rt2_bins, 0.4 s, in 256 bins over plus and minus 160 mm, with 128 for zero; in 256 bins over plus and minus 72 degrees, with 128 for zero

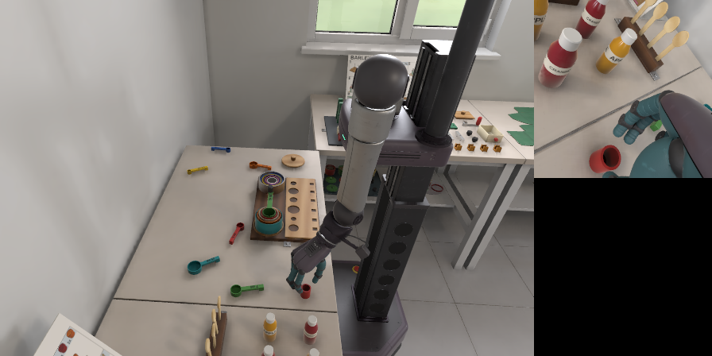R 251 362 52, 0 0 -100, 87 50 0, 38, tips 15 20 124, 24 73 125, 6 73 125, -10 40 66, -21 39 59. Base. Camera 348 966 845, 2 -81 -59, -100 -4 2

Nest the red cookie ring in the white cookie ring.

0 127 127 120 128 129 128 155 128 128 128 128 128 128 128 128 128 128 128 128 128 128 128 128 128 128
